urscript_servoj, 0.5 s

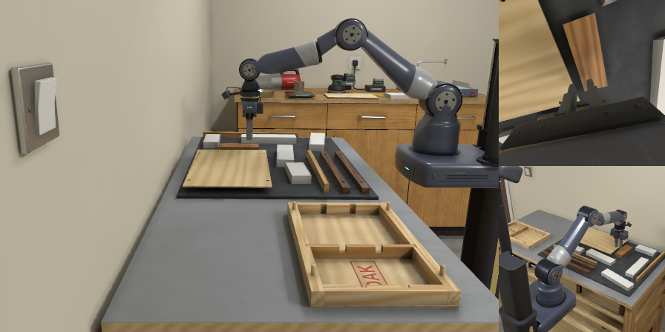R joints 5 61 43 0 75 -3, 682 -50 74, 0 0 -100, -3 -100 0, 22. Torso joints 514. Base. Camera 706 1538 409, -2 -96 -27, -100 1 1
servoj([0.0807, 1.0688, 0.7543, 0.0004, 1.3168, -0.0526])
rq_move(205)
set_torso([0.514])
set_base([0.000, 0.000, 0.0000])

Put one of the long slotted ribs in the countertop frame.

set_base([-0.004, -0.146, -0.0009])
